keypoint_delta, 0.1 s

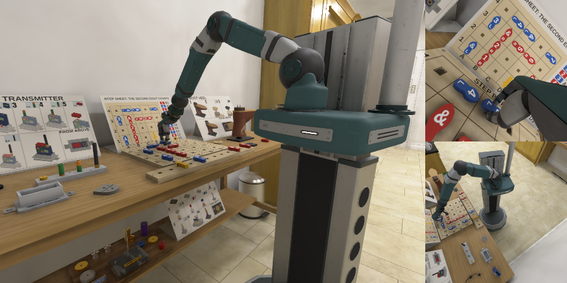R -242 228 1064, -1 100 3, -72 -2 70, 5, tips 15 33 124, 15 61 125, 6 45 62. Base. Camera 250, 0 21 98, 100 -1 0

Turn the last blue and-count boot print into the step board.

R498505499497500503504500496t501510497i501491497m500500500 B500500500
